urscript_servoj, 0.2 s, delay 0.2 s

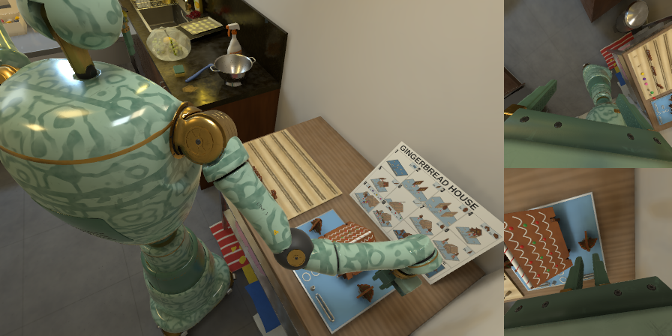R joints -30 42 74 62 79 -115 13, 0 -752 157, -1 0 -100, -71 -70 1, 18. L joints 136 51 -110 117 158 -112 99, 346 223 520, 0 0 -100, 0 -100 0, 110. Torso joints 533. Base. Camera -335 -433 942, 62 16 -77, 29 -96 3
servoj([-0.5290, 0.7393, 1.2845, 1.0846, 1.3819, -2.0003, 0.2212]) # right
rq_move(214) # right
servoj([2.3801, 0.8817, -1.9258, 2.0416, 2.7638, -1.9595, 1.7218]) # left
rq_move(0) # left
set_torso([0.533])
set_base([0.000, 0.000, 0.0000])

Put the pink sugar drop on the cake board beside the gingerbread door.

servoj([-0.5300, 0.7377, 1.2855, 1.0871, 1.3828, -2.0011, 0.2215]) # right
servoj([2.3814, 0.8849, -1.9260, 2.0439, 2.7640, -1.9602, 1.7218]) # left
set_base([-0.018, 0.035, -0.0018])
